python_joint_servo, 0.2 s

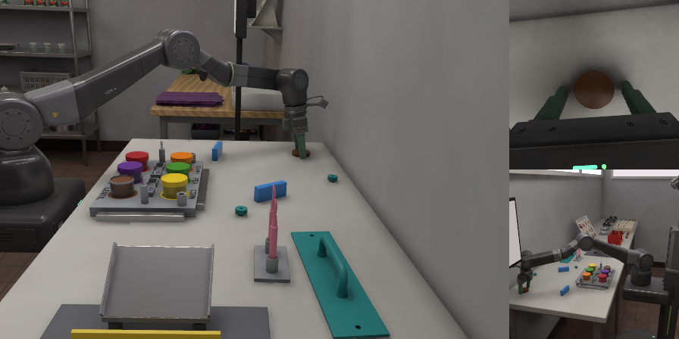R joints -31 76 22 -5 74 32, 781 339 874, 18 0 -98, 0 -100 0, 82. Torso joints 453. Base. Camera 558 -970 1268, 6 94 -33, 100 -5 4
arm.servo_j([-0.546, 1.325, 0.376, -0.094, 1.287, 0.562])
arm.gripper.move(0.082)
torso.move(0.453)
base.move(0.000, 0.000, 0.000)

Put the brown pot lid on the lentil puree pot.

arm.servo_j([-0.546, 1.327, 0.372, -0.094, 1.290, 0.561])
arm.gripper.move(0.055)
